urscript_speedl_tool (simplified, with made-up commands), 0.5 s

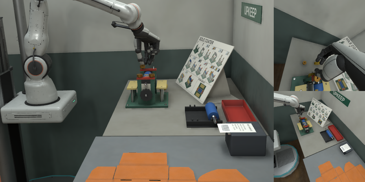R 24 362 1755, 0 100 -1, 58 1 81, 27, tips 20 46 175, 34 94 178, 8 94 177, -14 57 94, -30 56 85. Base. Camera 532, -1 28 96, 100 5 0

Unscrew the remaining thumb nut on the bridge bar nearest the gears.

speedl(in_tool([-0.032, -0.066, -0.001, 0.00, 0.00, 0.00]), a=5)
rq_move(187)
set_thumb([0.003, -0.009, 0.003])
set_index([0.000, 0.000, 0.000])
set_middle([0.000, 0.000, 0.000])
set_ring([0.000, 0.000, 0.000])
set_little([0.000, 0.000, 0.000])
set_base([0.000, 0.000, 0.000])
